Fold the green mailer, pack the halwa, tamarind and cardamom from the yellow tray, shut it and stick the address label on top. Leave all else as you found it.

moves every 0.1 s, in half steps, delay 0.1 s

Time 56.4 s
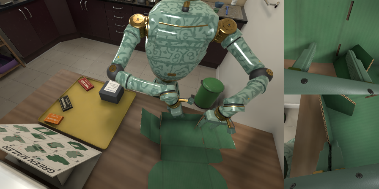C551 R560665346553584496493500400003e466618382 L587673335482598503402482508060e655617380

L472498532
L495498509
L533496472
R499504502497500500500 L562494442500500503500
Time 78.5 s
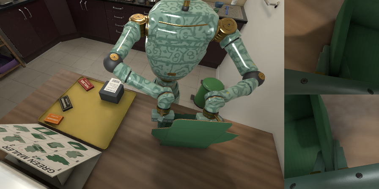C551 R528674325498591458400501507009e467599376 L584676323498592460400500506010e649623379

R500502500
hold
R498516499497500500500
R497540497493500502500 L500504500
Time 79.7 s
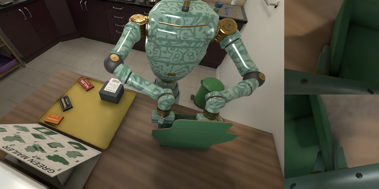C551 R528675324498592460400501506009e467600376 L585676321498591459400500506009e649623379

R498498493492500501540 L501498493494500501540
R496480492489500501540 L503482493493500502539
R495438506502500501518 L505438507504500501500
R496396525518500499500 L507394526516502500500
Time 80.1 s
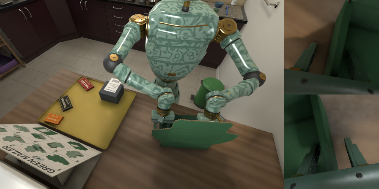C551 R527672323498590457400500506060e466599376 L585673321497591458400499506059e650623379

R490386535527500498500 L520380539521516496500
R482404532527500498500 L540390540522530495500
R474440523523500500500 L561418533521548493500
R465470515517500501500 L574442526516562493500
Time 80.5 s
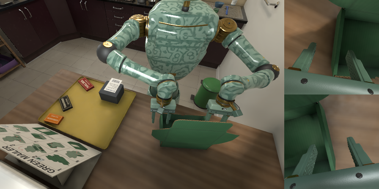C551 R525651329499596473400500506060e462586377 L591650327494595471402500520059e656610377

R460486512514500498500 L581456527513568493500
R463490511511500499500 L574460523511562493500
R477494507 L544474515508538496500
L518490507504514498500
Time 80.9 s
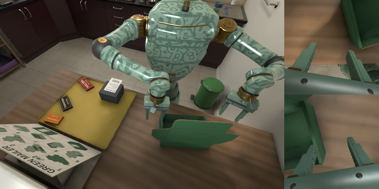C551 R518649331499598481400501506060e457583380 L605642332488598482418501557059e668603384

hold
R502500501502500501500
R500500503
hold
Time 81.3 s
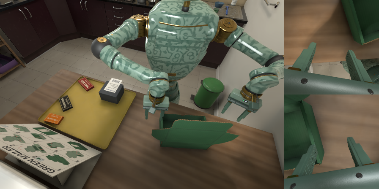C551 R517648332499598482400500506060e456582380 L607641332488598484421500562059e669602385

hold
B504501501
B509502503
B513503505
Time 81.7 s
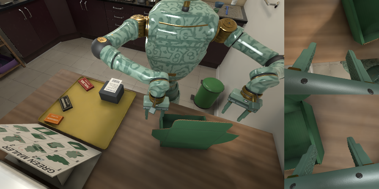C551 R517648331499598482400500506060e457582380 L607641332488598484421501561059e669602385

B514504505
B511503504
hold
hold
